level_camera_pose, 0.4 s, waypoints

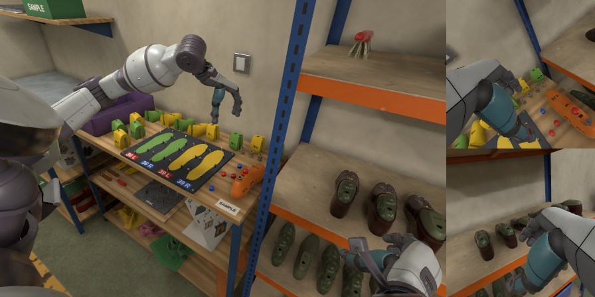R 325 432 273, 2 72 70, 97 -19 17, 79, tips 21 8 153, 30 108 155, 6 108 154. L 23 375 767, 5 100 -6, -75 -1 -66, 86, tips 22 -8 156, 29 -113 156, 6 -116 155. Base. Camera 1514, 2 57 82, 100 -4 0
R581608318502572570597481517079t500500500i500500500m500500500 L506594442505600494425499434086t500500500i500500500m500500500 B500500500

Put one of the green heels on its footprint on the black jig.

R581608318502572570597481517080 L511594458509599491430500429091t500506497i500498499m500505500
